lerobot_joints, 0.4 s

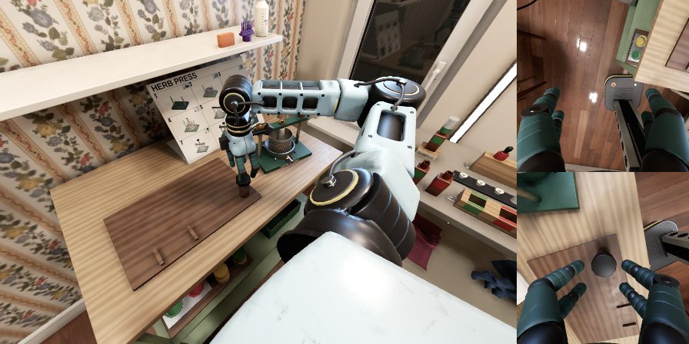R joints 42 93 -40 123 -87 90 61, 367 -382 131, 0 0 -100, -86 50 0, 49, tips 18 -33 131, 19 33 131, -19 32 131, -19 -33 131. L joints 113 65 -90 120 -71 102 -33, 387 240 246, 0 0 -100, 0 -100 0, 112, tips 19 66 131, 19 -66 131, -19 -66 131, -19 66 131. Torso joints 650. Base. Head -56 47. Camera 97 -67 551, 38 -57 -73, -83 -56 0
{"right_j1.pos": 41.7, "right_j2.pos": 93.5, "right_j3.pos": -40.2, "right_j4.pos": 122.6, "right_j5.pos": -87.0, "right_j6.pos": 89.7, "right_j7.pos": 60.5, "right_grip.pos": 44, "right_thumb_x.pos": 18.4, "right_thumb_y.pos": -32.6, "right_thumb_z.pos": 130.9, "right_index_x.pos": 18.6, "right_index_y.pos": 32.9, "right_index_z.pos": 130.9, "right_middle_x.pos": -18.6, "right_middle_y.pos": 32.3, "right_middle_z.pos": 130.9, "right_ring_x.pos": -18.6, "right_ring_y.pos": -32.6, "right_ring_z.pos": 131.1, "left_j1.pos": 112.5, "left_j2.pos": 64.9, "left_j3.pos": -90.4, "left_j4.pos": 119.8, "left_j5.pos": -71.5, "left_j6.pos": 102.5, "left_j7.pos": -33.2, "left_grip.pos": 100, "left_thumb_x.pos": 18.6, "left_thumb_y.pos": 66.1, "left_thumb_z.pos": 131.0, "left_index_x.pos": 18.6, "left_index_y.pos": -66.1, "left_index_z.pos": 131.0, "left_middle_x.pos": -18.6, "left_middle_y.pos": -66.1, "left_middle_z.pos": 131.0, "left_ring_x.pos": -18.6, "left_ring_y.pos": 66.1, "left_ring_z.pos": 131.0, "t1.pos": 650.0, "forward.pos": 0.0, "left.pos": 0.0, "turn_left.pos": 0.0, "pan.pos": -55.9, "tilt.pos": 46.5}

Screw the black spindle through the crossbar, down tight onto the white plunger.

{"right_j1.pos": 39.7, "right_j2.pos": 93.7, "right_j3.pos": -42.3, "right_j4.pos": 123.2, "right_j5.pos": -89.1, "right_j6.pos": 86.1, "right_j7.pos": 61.0, "right_grip.pos": 44, "right_thumb_x.pos": 18.4, "right_thumb_y.pos": -32.7, "right_thumb_z.pos": 130.8, "right_index_x.pos": 18.6, "right_index_y.pos": 32.3, "right_index_z.pos": 130.7, "right_middle_x.pos": -18.6, "right_middle_y.pos": 32.2, "right_middle_z.pos": 130.8, "right_ring_x.pos": -18.6, "right_ring_y.pos": -33.3, "right_ring_z.pos": 131.5, "left_j1.pos": 112.5, "left_j2.pos": 64.9, "left_j3.pos": -90.4, "left_j4.pos": 119.8, "left_j5.pos": -71.5, "left_j6.pos": 102.5, "left_j7.pos": -33.2, "left_grip.pos": 100, "left_thumb_x.pos": 18.6, "left_thumb_y.pos": 66.1, "left_thumb_z.pos": 131.0, "left_index_x.pos": 18.6, "left_index_y.pos": -66.1, "left_index_z.pos": 131.0, "left_middle_x.pos": -18.6, "left_middle_y.pos": -66.1, "left_middle_z.pos": 131.0, "left_ring_x.pos": -18.6, "left_ring_y.pos": 66.1, "left_ring_z.pos": 131.0, "t1.pos": 650.0, "forward.pos": 0.0, "left.pos": 0.0, "turn_left.pos": 0.0, "pan.pos": -55.9, "tilt.pos": 46.5}
